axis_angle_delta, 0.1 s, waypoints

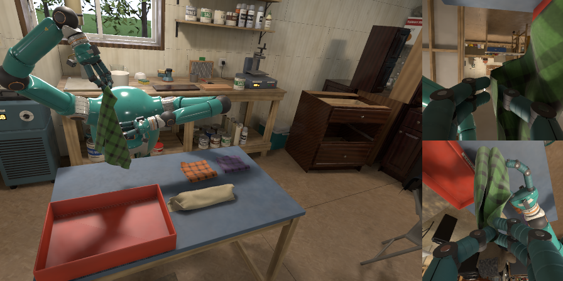R 437 -103 438, 29 41 -87, -86 50 -6, 0, tips 0 -4 142, 12 8 145, -12 8 145. L 406 -89 234, 7 -98 -18, 100 7 1, 4, tips 0 10 144, 12 -11 145, -12 -10 146. Base. Camera 1330 -113 689, -79 40 -46, 40 91 11

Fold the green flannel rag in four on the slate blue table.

right position: 0.0 0.0 0.0; thumb: 0.0 1.5 -0.8; index: 0.0 -1.5 -0.7; middle: 0.0 -1.2 -0.5
left rotation: 0.89 0.45 -0.08 0.8; gripper: 0.6; thumb: 0.0 0.0 -0.1; index: 0.0 0.0 0.0; middle: 0.0 0.0 0.0
base: 0.0 0.0 0.0
